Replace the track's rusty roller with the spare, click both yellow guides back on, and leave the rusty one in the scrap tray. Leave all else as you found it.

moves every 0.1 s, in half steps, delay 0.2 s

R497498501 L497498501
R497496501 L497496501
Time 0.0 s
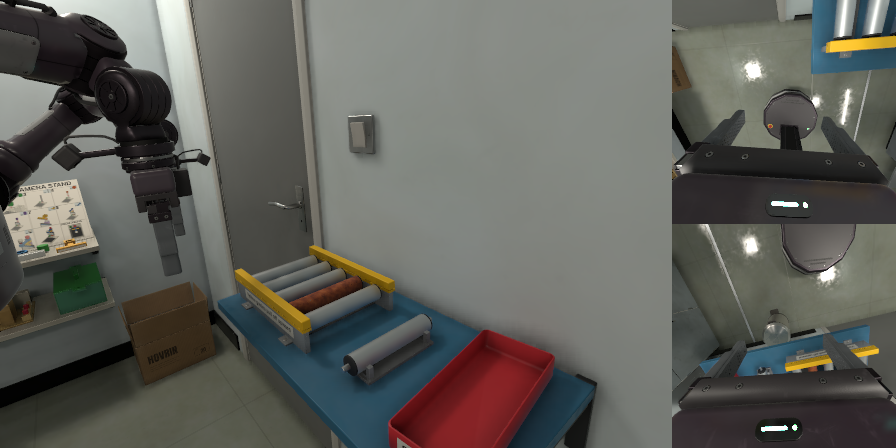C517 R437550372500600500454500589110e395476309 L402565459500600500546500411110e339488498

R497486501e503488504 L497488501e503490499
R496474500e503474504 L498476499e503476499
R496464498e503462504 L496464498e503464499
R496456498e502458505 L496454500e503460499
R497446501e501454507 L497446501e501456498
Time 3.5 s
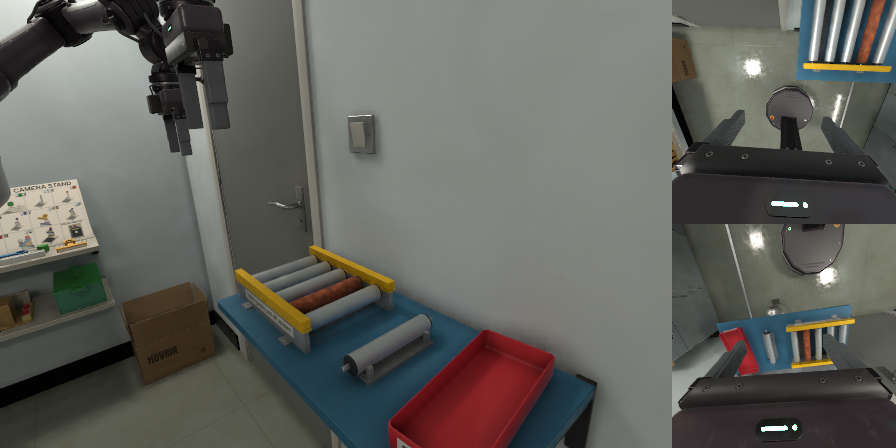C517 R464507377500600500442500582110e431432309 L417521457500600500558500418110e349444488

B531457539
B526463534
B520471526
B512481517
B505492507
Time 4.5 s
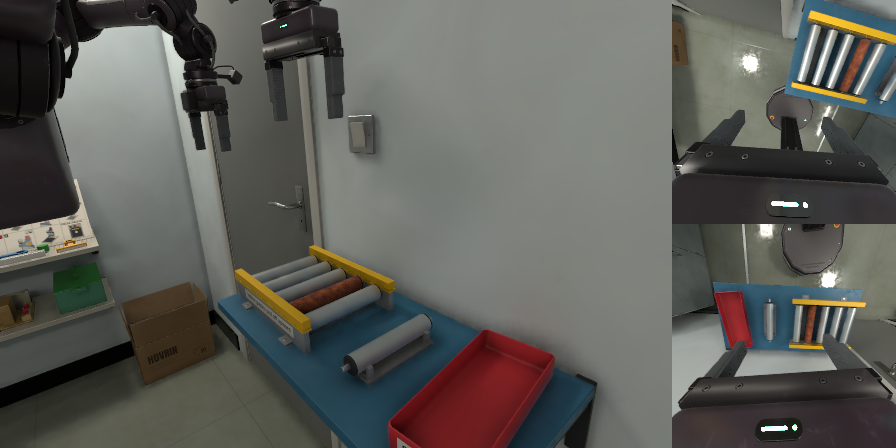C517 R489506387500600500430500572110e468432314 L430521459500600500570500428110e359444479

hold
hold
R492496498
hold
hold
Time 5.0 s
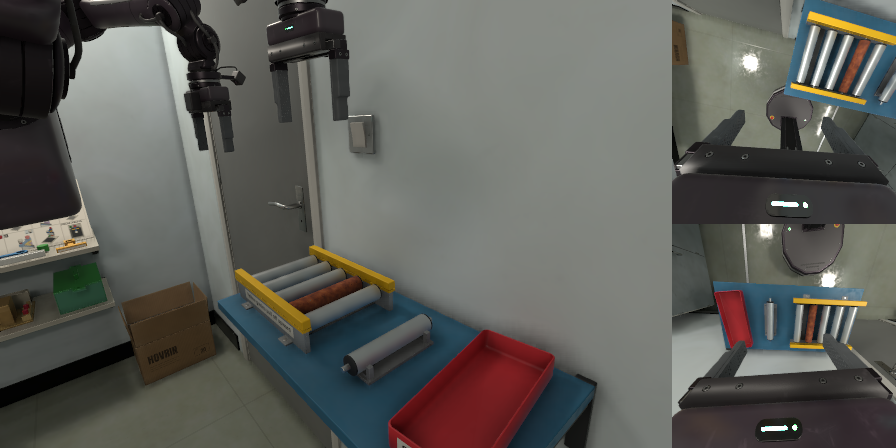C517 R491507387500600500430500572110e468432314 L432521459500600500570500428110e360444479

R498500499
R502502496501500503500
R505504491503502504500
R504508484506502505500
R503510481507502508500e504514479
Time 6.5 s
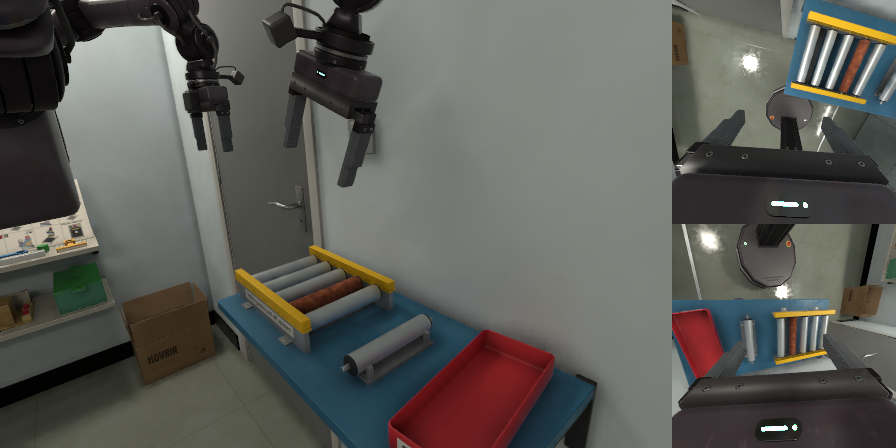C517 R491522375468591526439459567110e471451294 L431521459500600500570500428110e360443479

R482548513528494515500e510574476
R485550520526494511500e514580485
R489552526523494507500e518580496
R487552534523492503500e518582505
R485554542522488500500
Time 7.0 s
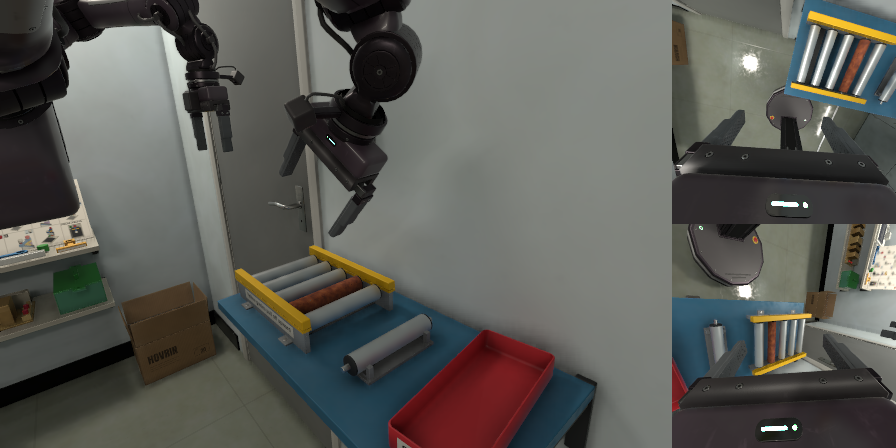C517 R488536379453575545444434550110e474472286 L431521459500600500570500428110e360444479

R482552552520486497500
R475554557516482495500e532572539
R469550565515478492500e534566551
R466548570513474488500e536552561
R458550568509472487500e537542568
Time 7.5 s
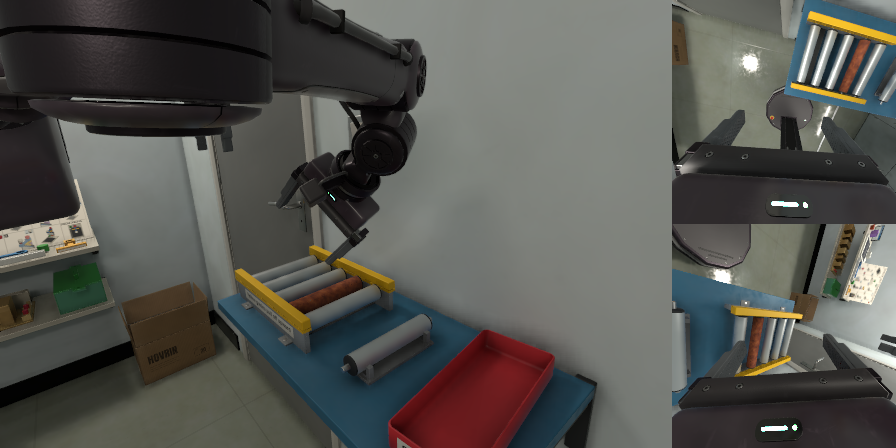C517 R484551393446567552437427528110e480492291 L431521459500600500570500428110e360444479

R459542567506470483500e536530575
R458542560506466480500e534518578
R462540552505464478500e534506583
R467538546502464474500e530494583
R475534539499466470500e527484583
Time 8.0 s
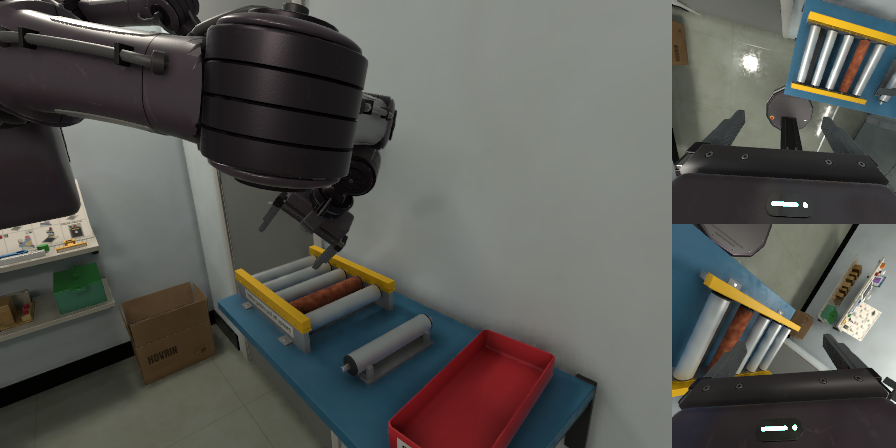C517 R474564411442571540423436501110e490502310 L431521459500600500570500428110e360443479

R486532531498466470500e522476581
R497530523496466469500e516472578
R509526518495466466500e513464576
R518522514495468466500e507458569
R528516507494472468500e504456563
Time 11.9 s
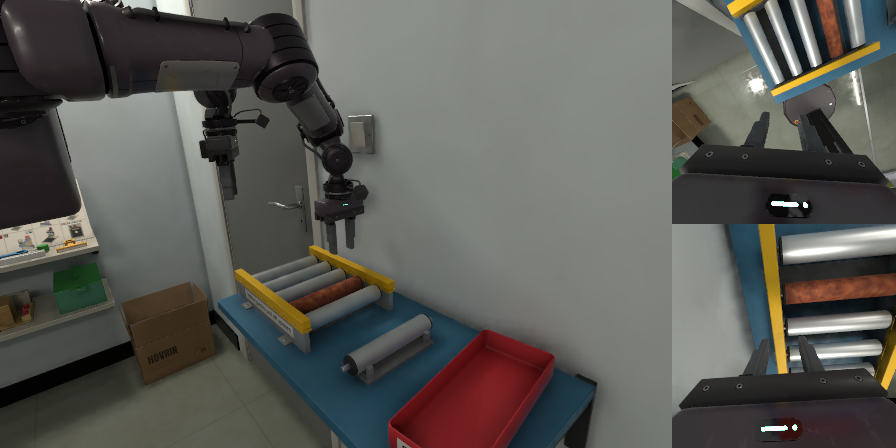C517 R499584454499600500420499440040e480485386 L441546444500600500508500400040e378449475

L516546472500536500500
L516546470498538499500
L516546470499538497500e538516474
L516546470501536498500e540516471
L517544471501536498500
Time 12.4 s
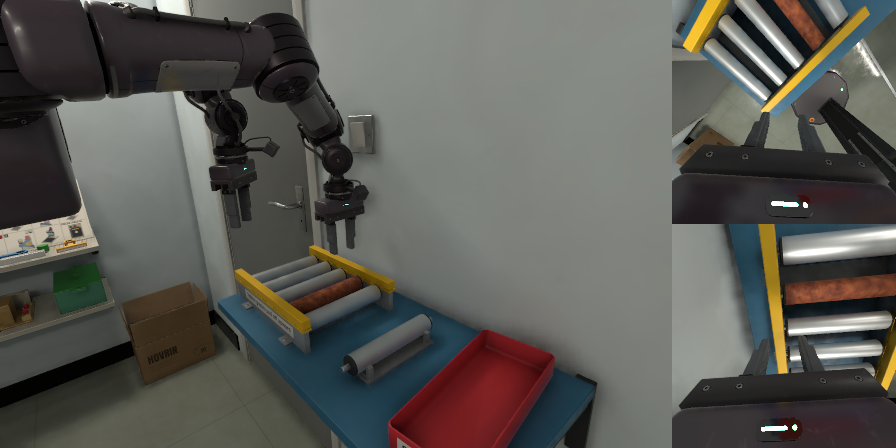C517 R499584453500600500420500440040e480485386 L447560436500600500473500404040e389455470

L517546471500538500500
L516546472500538500500
L516546470500536500500
L515544472501534498500
L515538476501532498500
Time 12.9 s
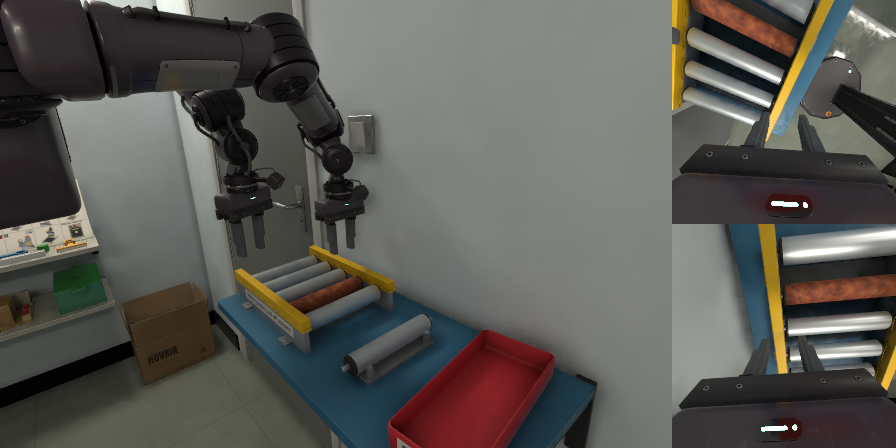C517 R499584453500600500420500440040e480485386 L452573428500600500440500420040e400461462

L511532479498526499500e520536488
L506520485498518499500e512536499
L502512492500510500500e506526501
L499504497501504498500
hold
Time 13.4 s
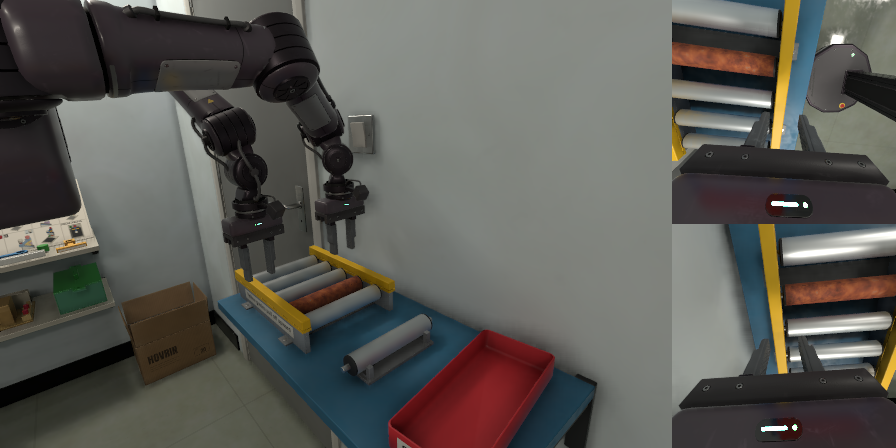C517 R499584453500600500420500440040e480485386 L456583422500600500421500439040e406469457

L496498500500500500500
hold
R496500498 L498502499
R500508500 L502508501
R504518502 L504518502e505528503
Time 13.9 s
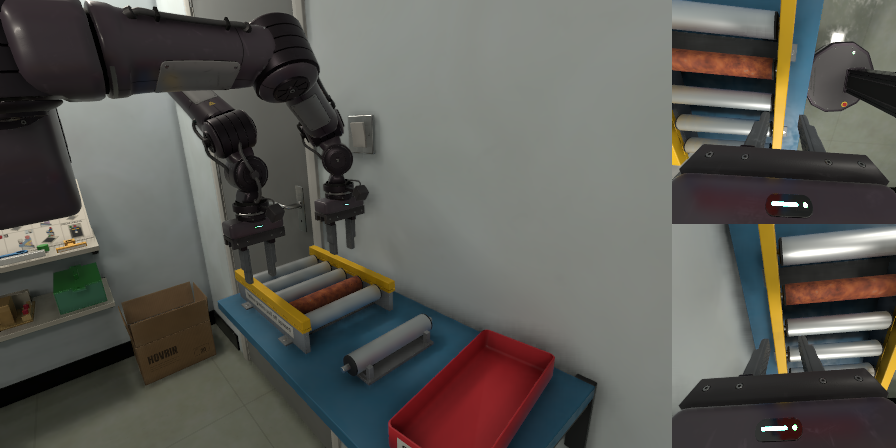C517 R499584453500600500420500440040e480485386 L457584422500600500420500440040e407470457

R505530503 L503530504e507546504
R504538505 L504540505
R501534503 L501536503
R498522499 L498524499e504526497
R496510495501502498500e491510509 L497510496e499520502
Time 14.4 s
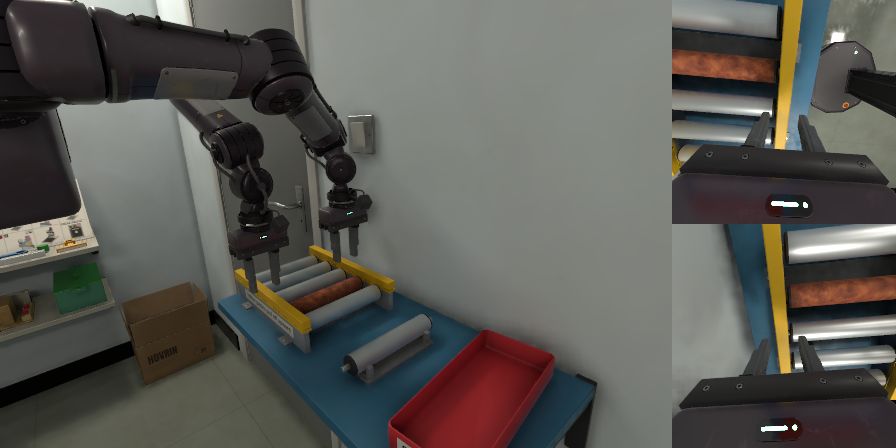C517 R501592455499600500420499440040e477492390 L458592423500600500420500440040e408479457

hold
R496496498 L497498501
R496500498498500499460 L497500501500500500460
hold
hold
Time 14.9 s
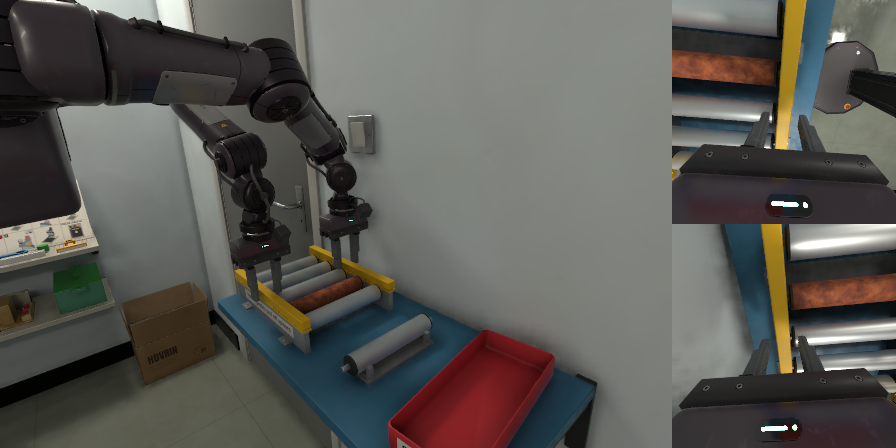C517 R501594455500600500419500441040e477492390 L458594422500600500420500440040e408481458

hold
hold
hold
hold
hold
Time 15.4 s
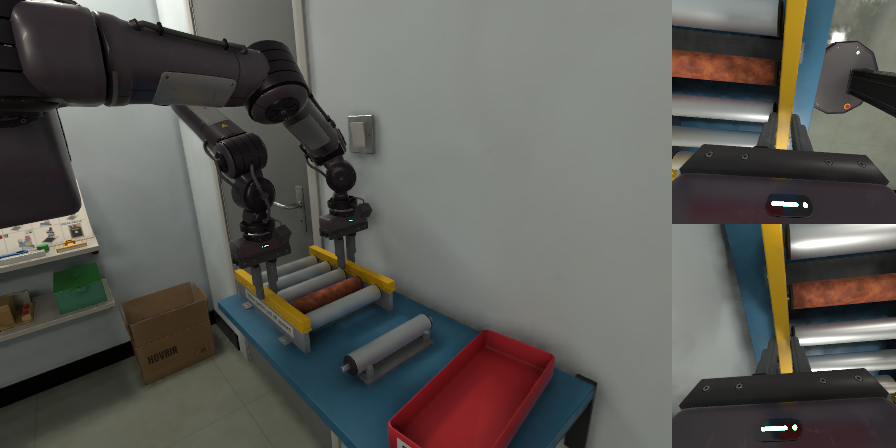C517 R501594455500600499420500441018e476493391 L458594422500600500420500440018e408481457

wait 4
L496498500
hold
hold
R497492496 L496492500
R497486496 L496486500
R496478498 L496478500
R496470498 L496470500
R496460498 L496460500
R495454497 L494454499
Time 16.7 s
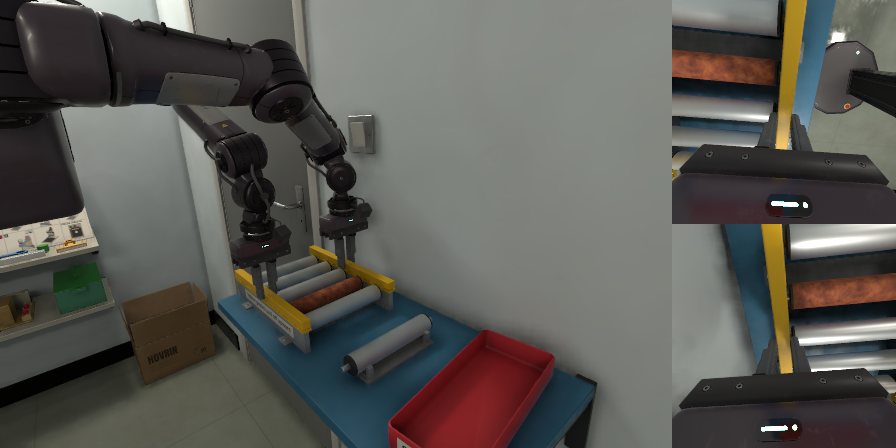C517 R501594455500600499420500441018e477492390 L458594422500600500420500440018e408481458

R491476495 L494474499
R498484499 L502482501
R500490500 L502490501
hold
hold
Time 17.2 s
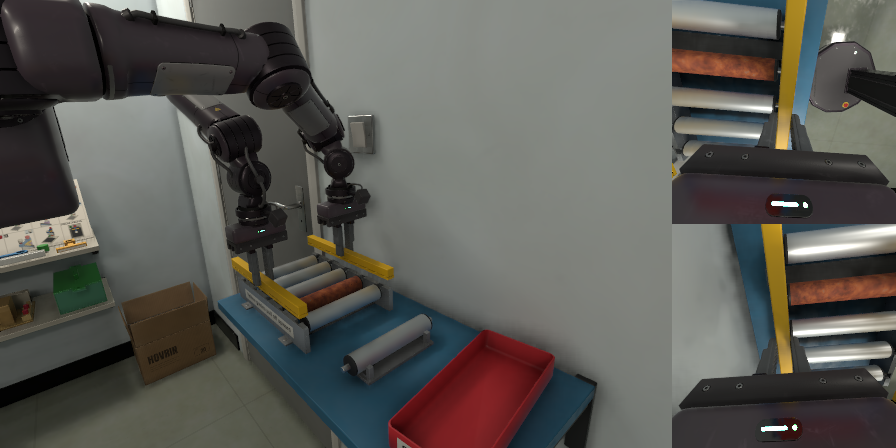C517 R501586455500600500419500441018e478487389 L458586422500600500420500440018e407476459

hold
hold
hold
hold
R496498495
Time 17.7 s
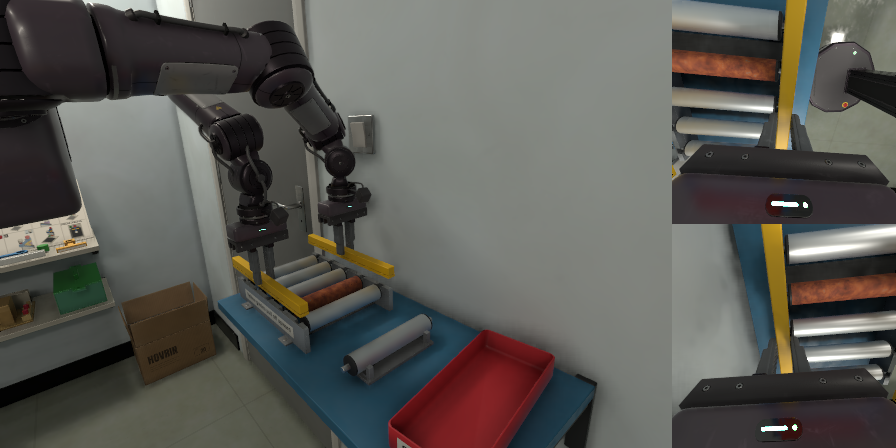C517 R501586455500600500420500441018e478487389 L458586422500600500420500440018e407476459

R496498495
hold
hold
hold
R491498495500496500500 L489498499
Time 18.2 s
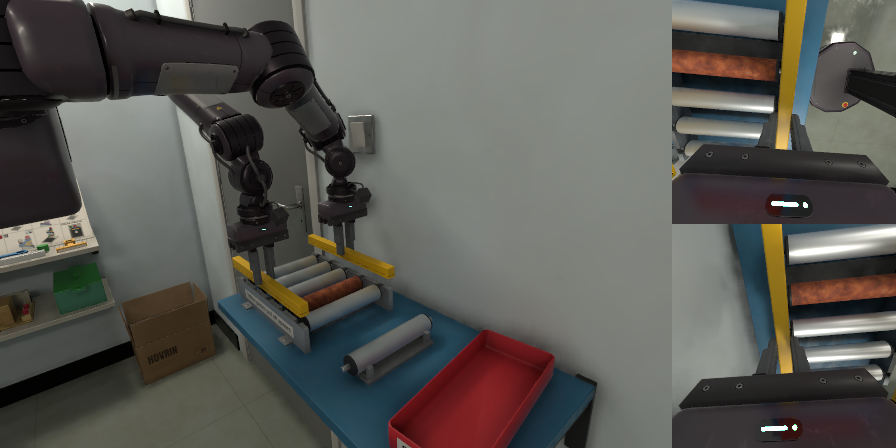C517 R501586455500600500420500441018e478487389 L458586422500600500420500440018e407476459

R488496494500492500500 L478498500
R480496487500486500500 L460496500
R471496483500478500500 L441496501
R464496479500472500500 L422496503e471488535
R458496476500466500500 L410496508e464486540
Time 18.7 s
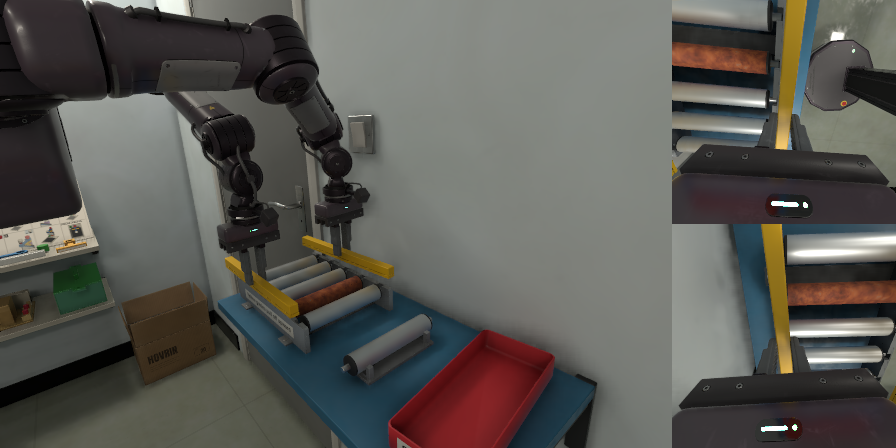C517 R498586453500600499425500434018e480486387 L452585422500600500420500440018e405475462

R456496475500464500500 L405498519e456488547
R458496476500464500500 L408498531e447486551
R459498479500464500500 L413498543e440486552
R463498481500466500500 L418498555e434488549
R472496485500466500500 L424498560e424492551
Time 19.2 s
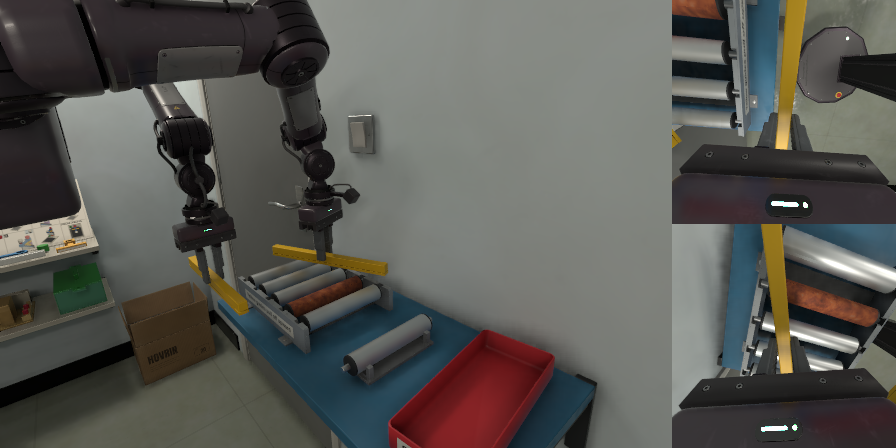C517 R488585447500600500451500413018e484481381 L428585428501600500420500440018e393471474

R476500490499464502500 L428500557e414514555
R480500494500464500500 L439500549e411532551
R482498495500464500500e491488509 L450498540e422528539
R483498494500464500500 L468498528e446516522
R486500493500464500500e497500505 L481498515e470510510
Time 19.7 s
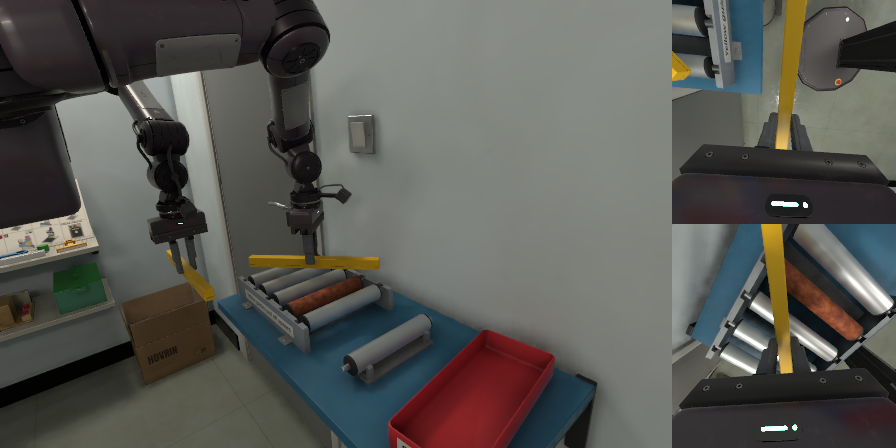C517 R481586444500600500483500401018e485477380 L409585443500600500420500440018e371473488

R486500493500464500500e501510503 L491498504e487508504
R486500493500466500500
R485500494500466500500
R485500494500464500500
R485500494500464500500
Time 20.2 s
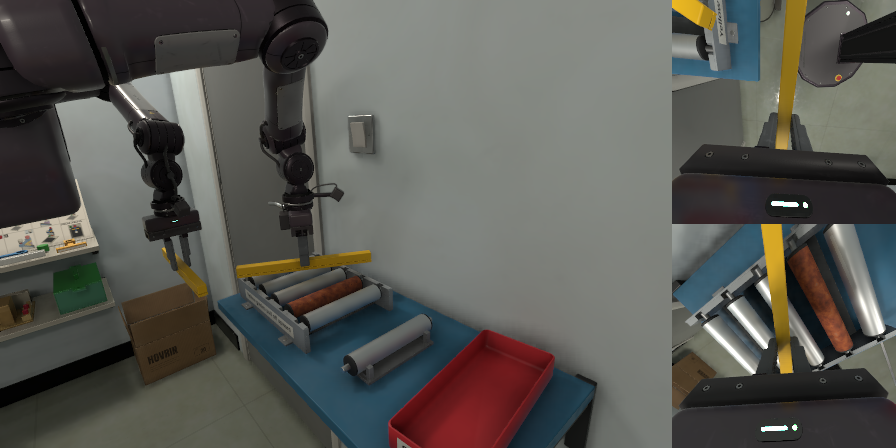C517 R477586443500600500517500402018e484476380 L405585446500600500420500440018e362476491

R482500495500464500500e499502502
R485500494500466500500e503512499
R488500494500470500500e498506504
R489500495500478500500
R491504495500484500500
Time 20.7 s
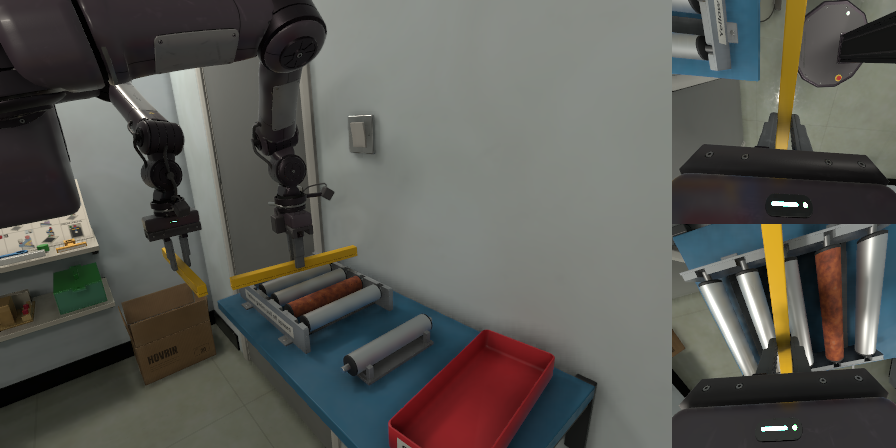C517 R473587442501600500549499413018e484476381 L405585446500600500420500440018e362476491

R495514497502490501500
R496522498502494501500
R499522497
R499520497501500498530
R499512497
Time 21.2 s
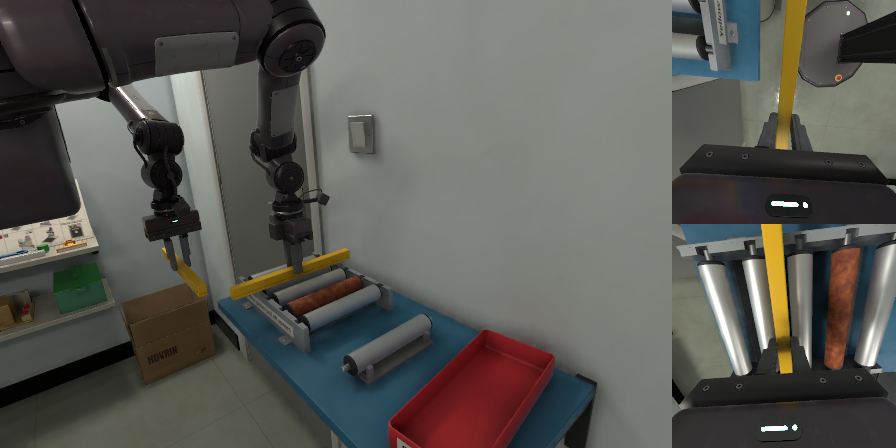C517 R471591442500600500559500420018e483477381 L405585446500600500420500440018e362476491

hold
R499500497
hold
hold
hold
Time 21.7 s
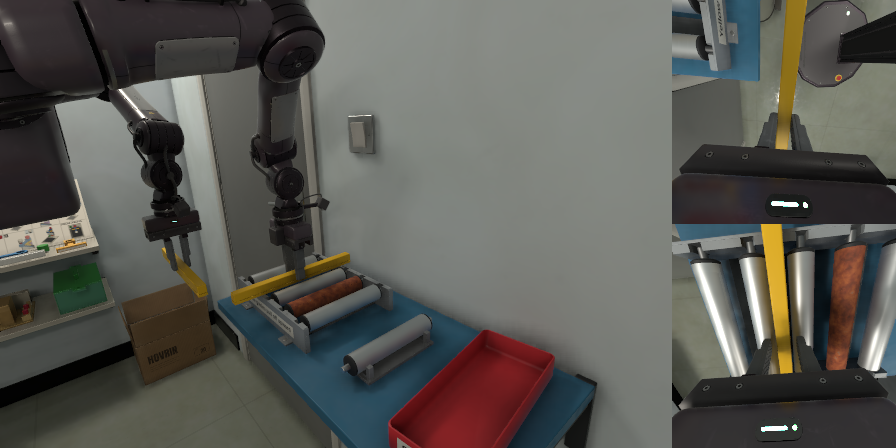C517 R471593442501600500559500420042e483479382 L405585446500600500420500440018e362476491

hold
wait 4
R501498498 L500500496
hold
R501500498 L501498498
hold
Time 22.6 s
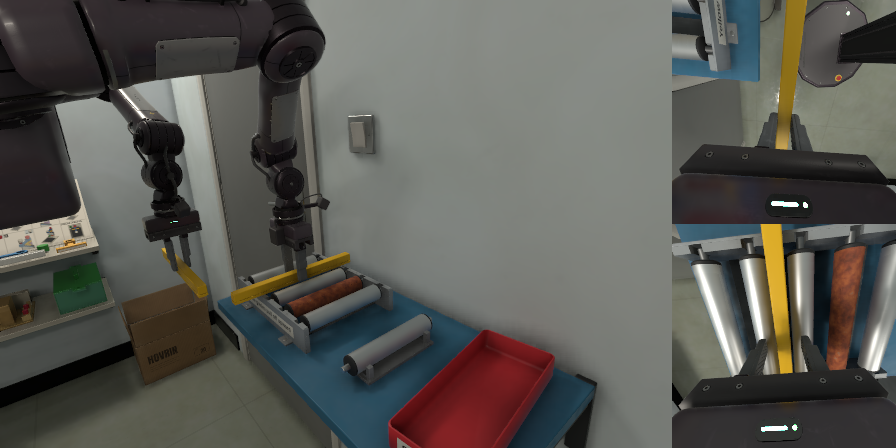C517 R472593442501600500559500419048e483479382 L405585446500600500420500440018e362476491

hold
R499488497
R500476496
R507460490
R519452481
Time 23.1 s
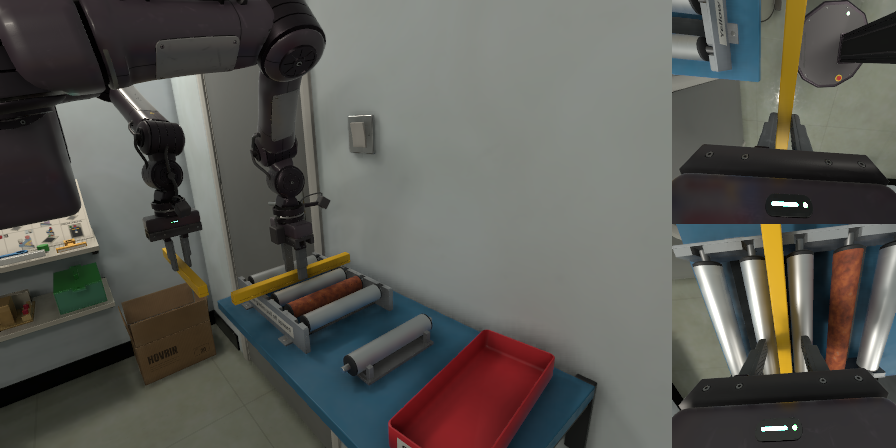C517 R472591442501600501559500419048e483478382 L406585446500600500420500440018e363476491

R542464463
R560484445499500502500e531500444
R563496442e530510446
R554500451
R535500466
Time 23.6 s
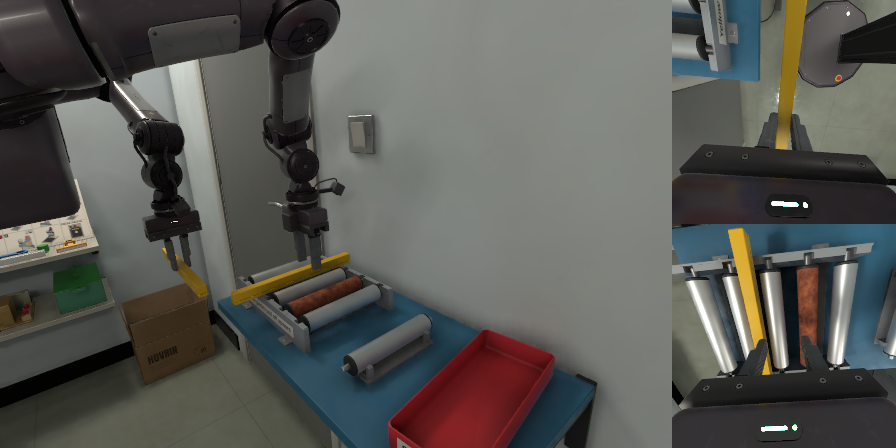C517 R482583433500600500559500419048e488473372 L406585446500600500420500440018e362476491

R517498480e506506483
R505496491e503508495
hold
hold
hold
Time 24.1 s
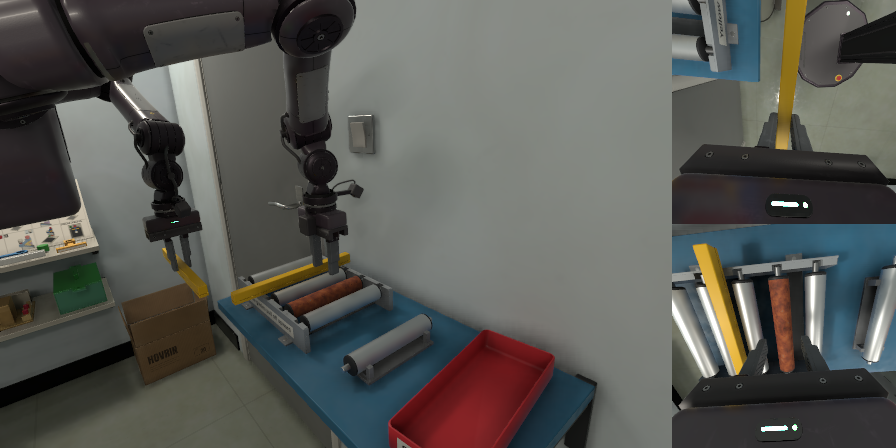C517 R490583427500600500559500419048e492474363 L406585446500600500420500440018e363476491

R499510497
R497524496500498500500
R494540495
R491554495
R494558495
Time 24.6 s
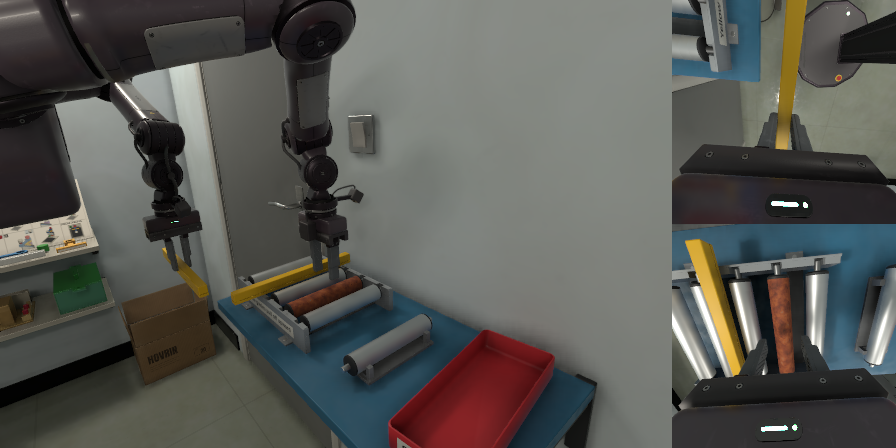C517 R490587427500600500560500420048e492476364 L406585446500600500420500440018e363476491

R497552496
R499540497e500538509
R498526499e500534504
R499512497e501522503
hold
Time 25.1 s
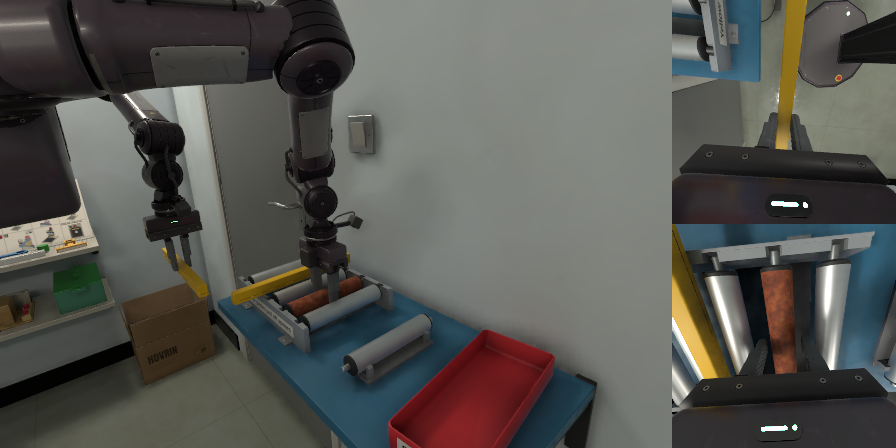C517 R489601426500600500560500420048e492485367 L406585446500600500420500440018e363476491

hold
R498498499500500500460
R498498499500500500460
R498498499500500500460
hold
R499498497500500500465
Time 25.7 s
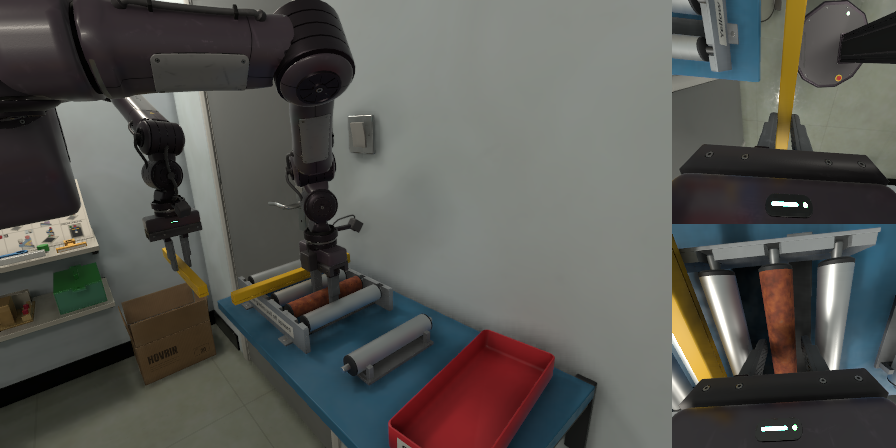C517 R489602426500600500560500420048e492487367 L406585446500600500420500440018e363476491

hold
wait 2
R499488497
R499476497
R502454496
R505440489
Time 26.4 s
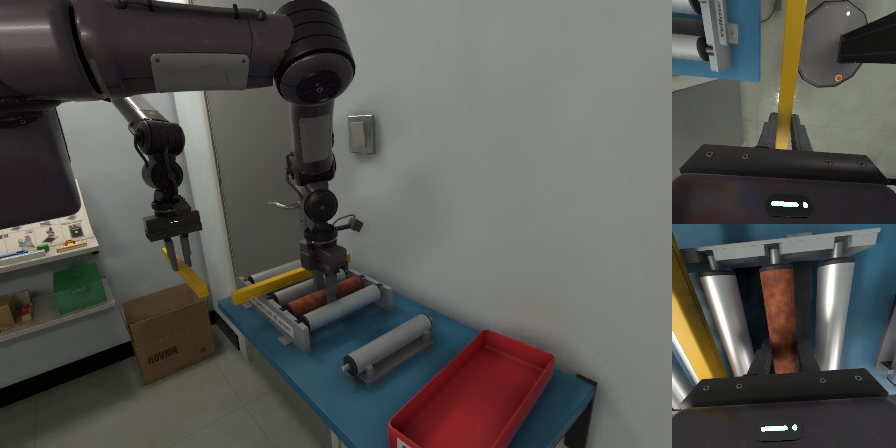C517 R489601426500600500560500420033e492487366 L406585446500600500420500440018e363476491

R525450464 L497498496
R546470436500498500500
R559486420500496500500
R562496415500496500500e513504421
R563500413500496500500e509510426
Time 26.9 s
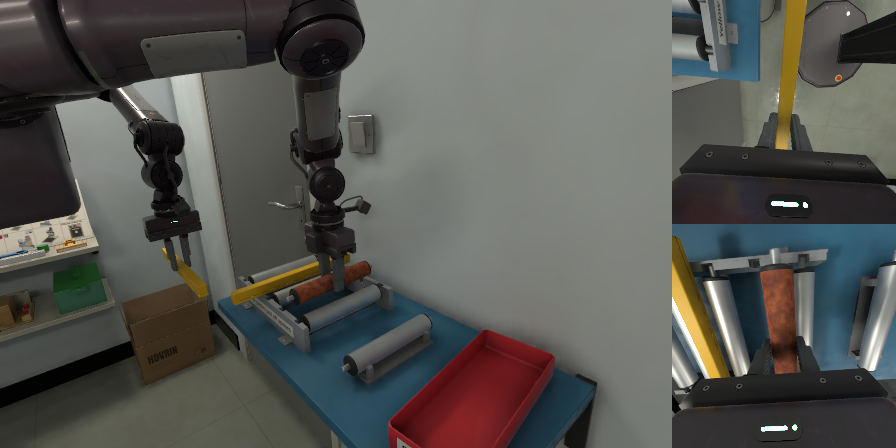C517 R495590419500600500560500420033e495480356 L406585446500600500420500440018e363476491

R561500417500496500500e504514430
R560498418500496500500e500510435
R559500416500496500500e496510442
R560498418500496500500e494518441
R561498417498496499500e493516447
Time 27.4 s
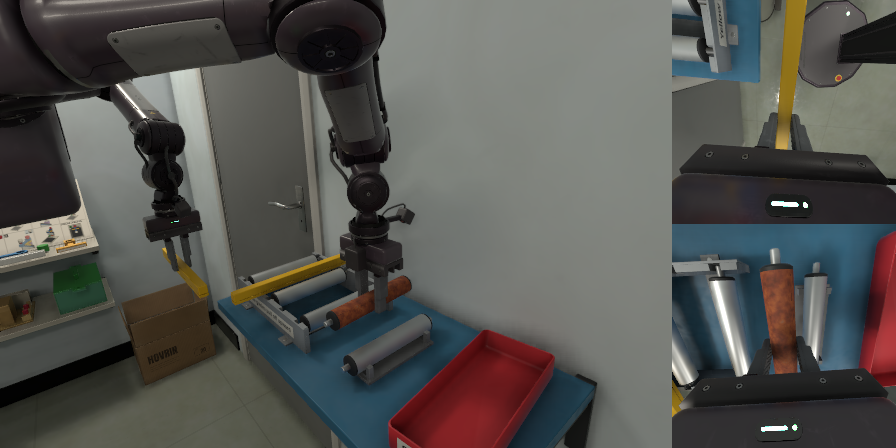C517 R513591396499600500564500423033e497482334 L406585446500600500420500440018e363476491

R561498417499496497500e491504460
R562498419501496498500e491506464
R559498420500496500500e493514470
R557498419e495508479
R551496432500498500500
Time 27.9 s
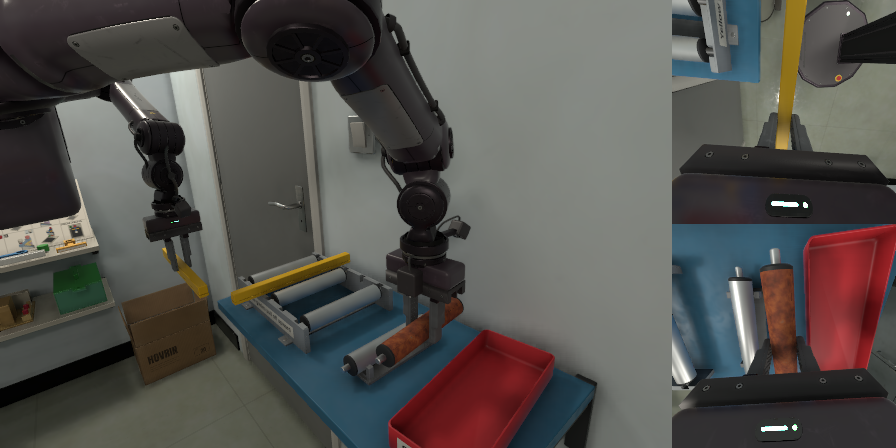C517 R531591373500600500567500426033e495484319 L406585446500600500420500440018e363476491

R540498444500496500500
R526498462
R515496476499500497500
R504494488
hold
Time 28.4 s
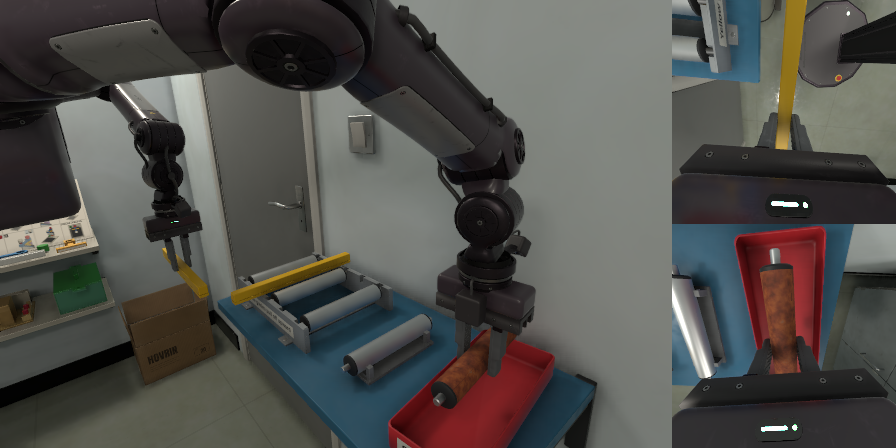C517 R544592356499600500569501428033e494486314 L406585446500600500420500440018e362476491

hold
hold
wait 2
R495496502
R494496504
hold
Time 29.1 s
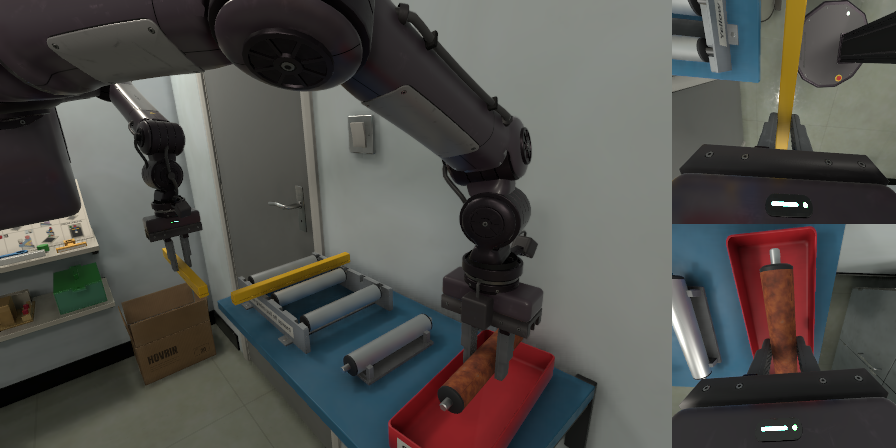C517 R545591355500600500569500427033e493486314 L406585446500600500420500440018e362476491

hold
hold
R496506500
R494518499
R491536500
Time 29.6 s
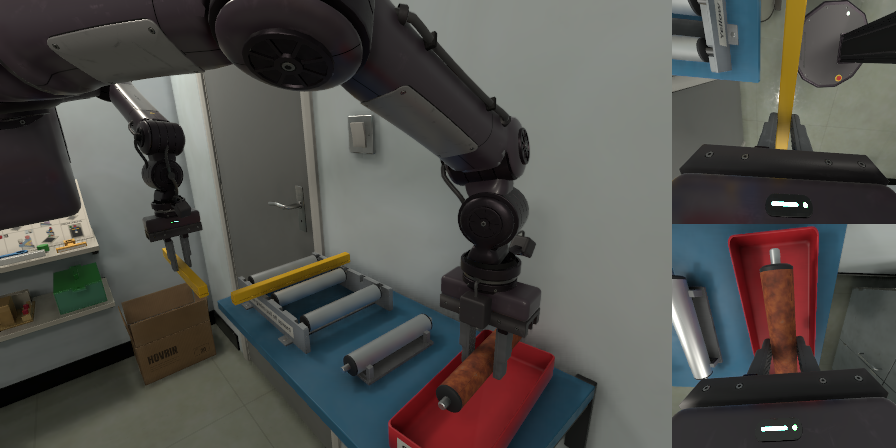C517 R545592355500600500569500427033e493486314 L406585446500600500420500440018e362476491

R493548501
R496546500
R497536501e507526522
R496524500e503520515
R496516500500500500515e503516515
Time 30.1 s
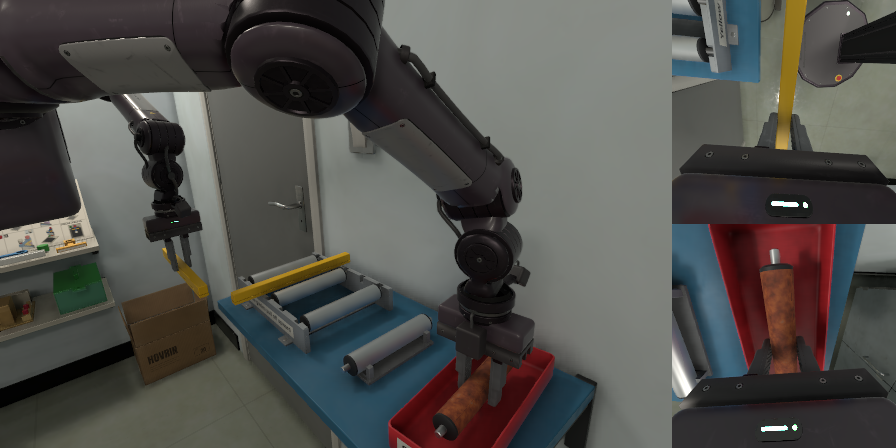C517 R544603355500600500569500427033e494490317 L406585446500600500420500440018e362476491

R497506501
hold
hold
hold
R496498498
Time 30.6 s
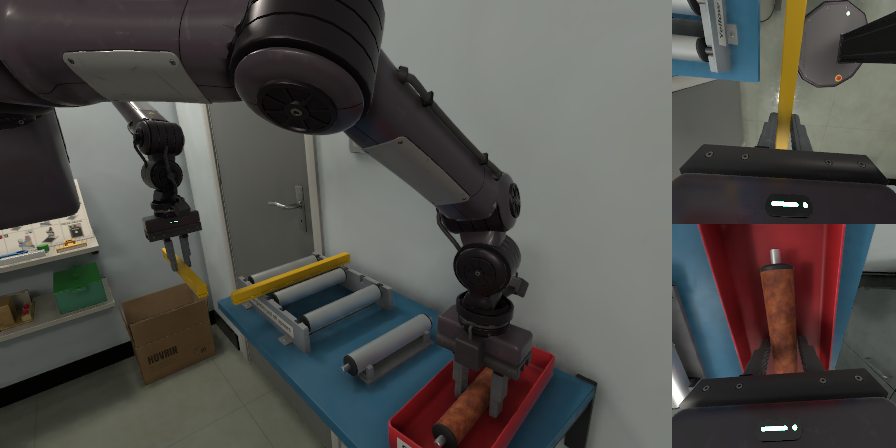C517 R544607355500600500569500427047e495493319 L406585446500600500420500440018e362476491

hold
hold
hold
hold
R498488499
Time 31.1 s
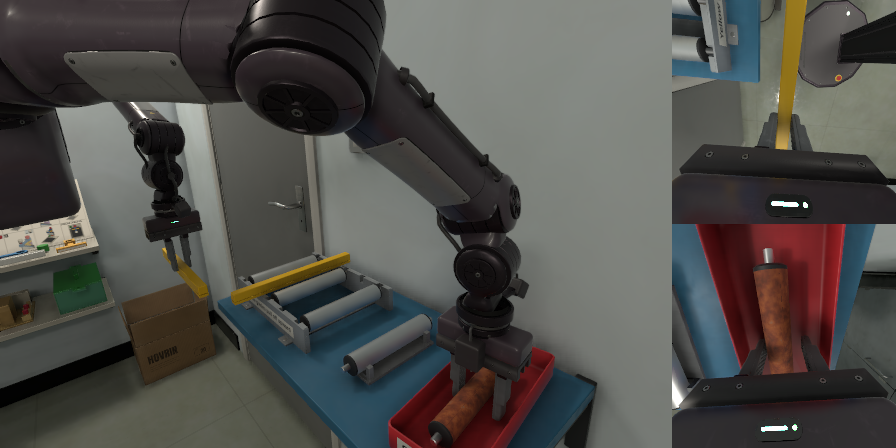C517 R544607355500600500569500427048e495493319 L406585446500600500420500440018e362476491

R498474499
R497452501
R491436504
R477432524500502500500
R457440548500506500500
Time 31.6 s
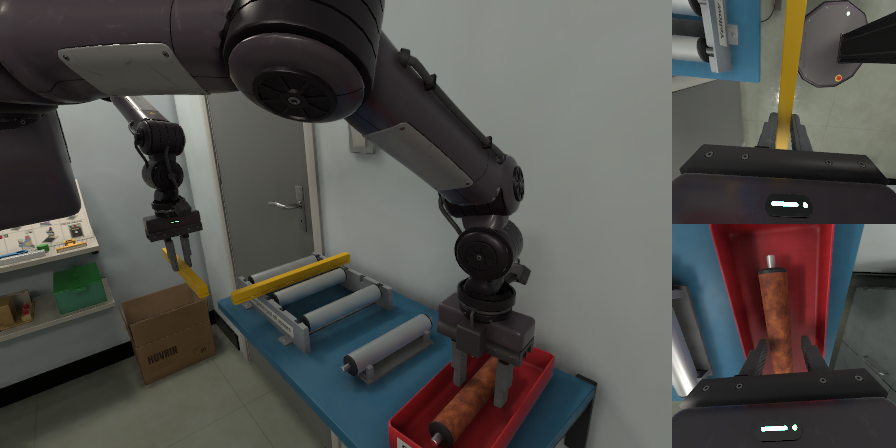C517 R544600355500600500569500427048e494491317 L406585446500600500420500440018e362476491

R442460569500508500500
R433478578500508500500
R431484582500508500500
R435486579500508500500e513492540
R441488567500508500500
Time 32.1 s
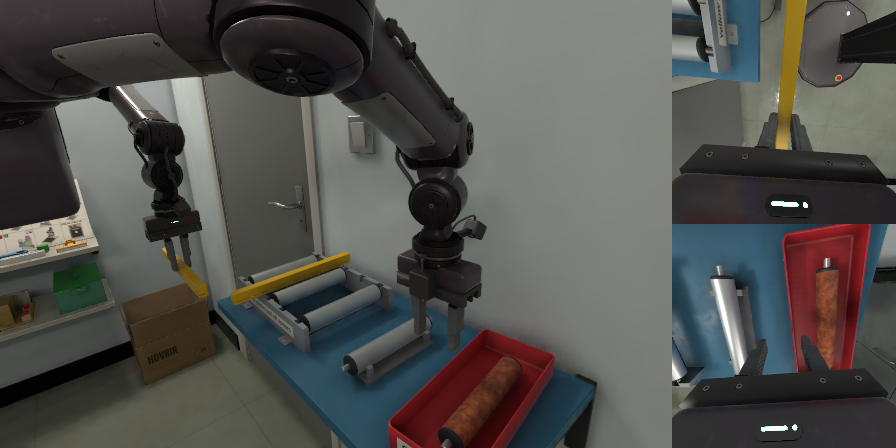C517 R530588371500600500564500423048e494487314 L406585446500600500420500440018e362476491

R451488556500506500500
R465492538499504502500
R479494523
R488496510
hold
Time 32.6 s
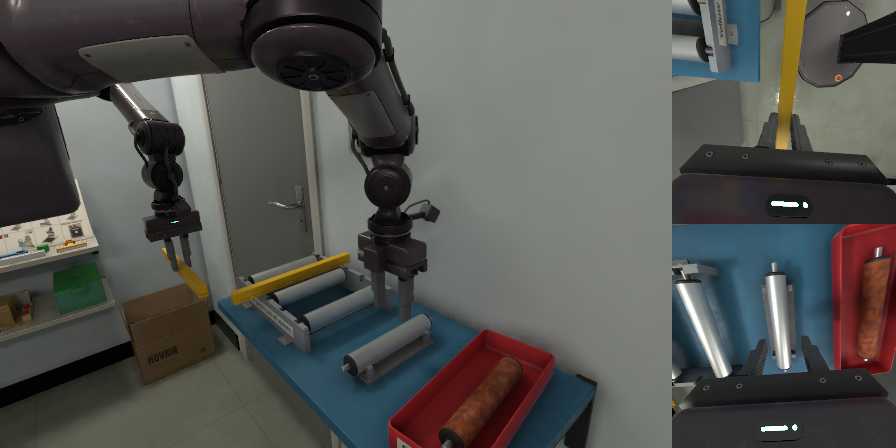C517 R518586387500600499560500420048e496486323 L406585446500600500420500440018e363476491

hold
hold
R497498501
R497502501
R497510501
R500522500501500498500
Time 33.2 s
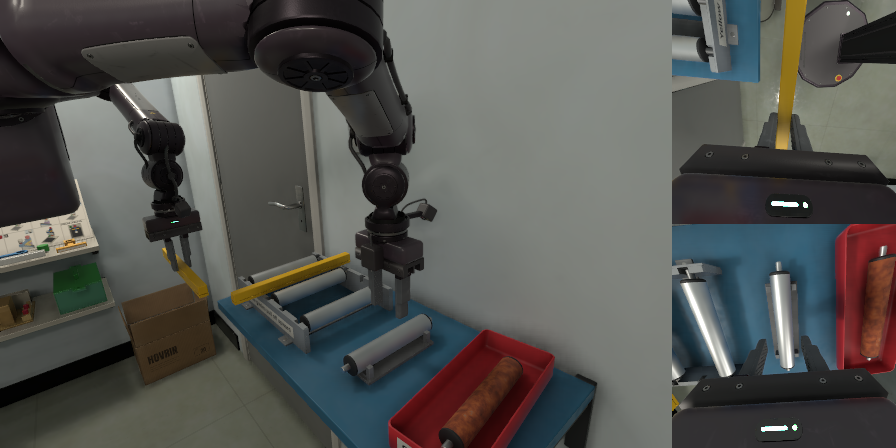C517 R517586388500600500560500420048e496486323 L406585446500600500420500440018e363476491

R502536501
R500544500
R498546499
R498544499
R498542499
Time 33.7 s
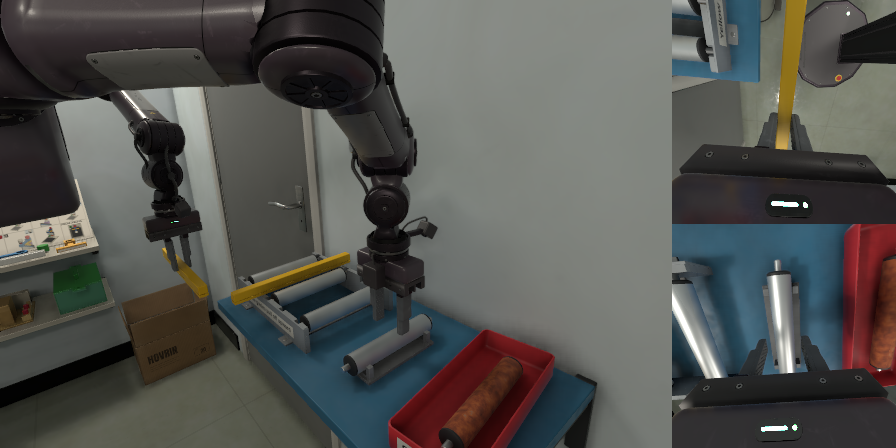C517 R518595388500600500560500420048e496489326 L406585446500600500420500440018e363476491

R497534501
R497524501
R496512498
hold
hold
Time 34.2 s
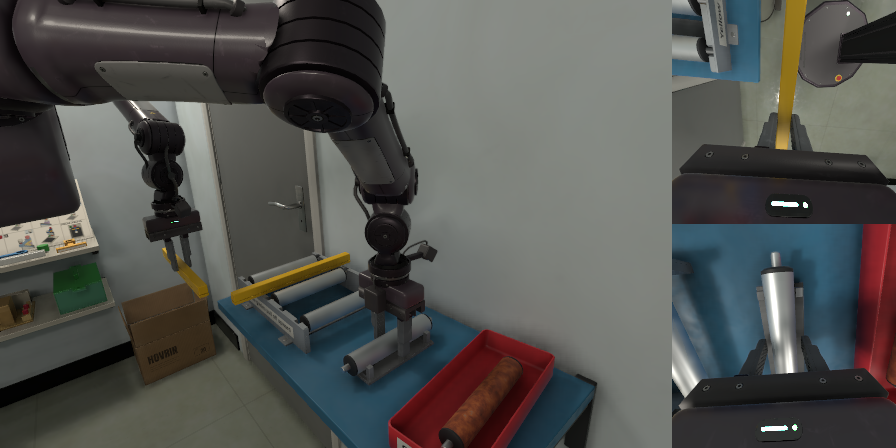C517 R518605388500600500560500420048e497494329 L406585446500600500420500440018e363476491

hold
R497498501500500500460
R497498501500500500460
R497498501500500500460
hold
R498496499500500500465
hold
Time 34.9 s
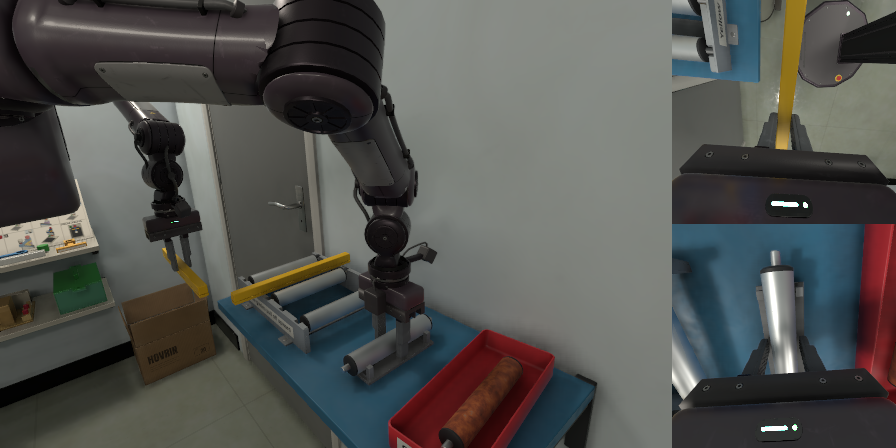C517 R518605388500600500560500420036e497494329 L406585446500600500420500440018e363476491

hold
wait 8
R496486498
R498472499
R497452501
R492436503e503472495
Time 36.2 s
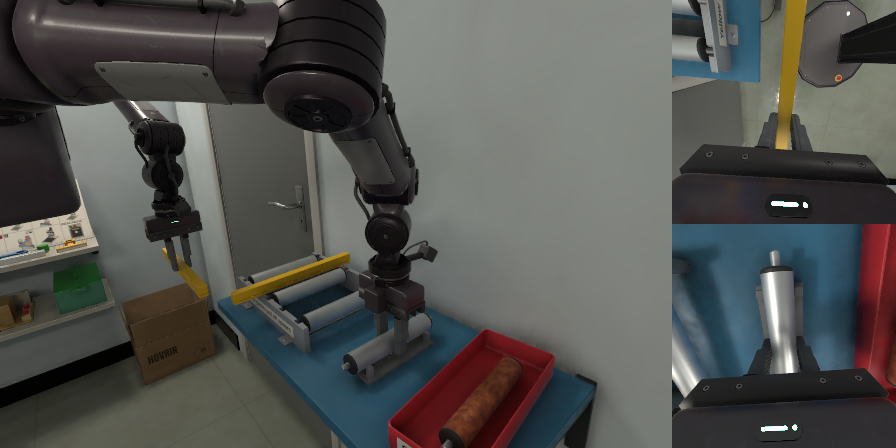C517 R518604388500600500560500420033e497494329 L406585446500600500420500440018e363476491

R477434527e503472508
R459446553e504484531
R445468573e508496558
R437488583e506500573
R437498584
